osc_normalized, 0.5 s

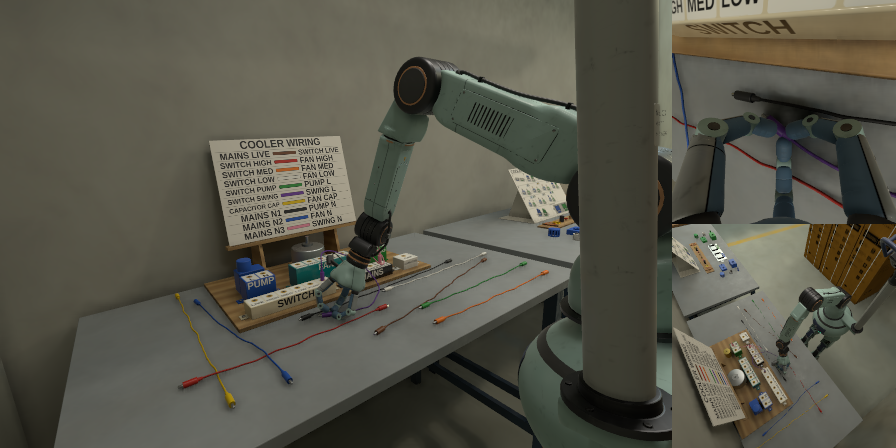R 521 151 805, 20 45 -87, -35 -80 -49, 11, tips 0 -17 132, 10 5 132, -11 6 133. Base. Camera -175 567 1227, 82 -53 -22, -55 -83 -6

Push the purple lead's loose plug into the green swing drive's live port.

[-0.003, 0.002, -0.005, -0.007, 0.000, 0.002, 1.00, 0.000, 0.023, -0.029, -0.066, -0.043, -0.054, 0.062, -0.033, -0.050, 0.000, 0.000, 0.000]
